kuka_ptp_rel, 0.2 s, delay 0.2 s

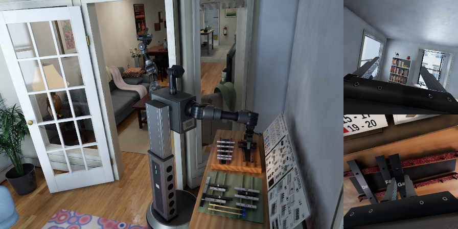R joints 78 49 -100 84 -70 -7 -1, 537 -409 94, 0 0 -100, -81 -58 0, 21. L joints 125 50 -5 55 -59 81 140, 178 492 1026, -63 -71 33, -75 66 -3, 110. Torso joints 804. Base. Camera -1086 -1409 1241, 57 71 -40, 76 -64 -6

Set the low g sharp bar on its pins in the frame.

R: PTP_REL {A1 -0.02, A2 -0.07, A3 0.01, A4 -0.15, A5 -0.01, A6 0.04, A7 -0.07}
R: GRIP(12.0)
L: PTP_REL {A1 -0.03, A2 0.02, A3 -0.15, A4 -0.07, A5 0.09, A6 0.12, A7 -0.02}
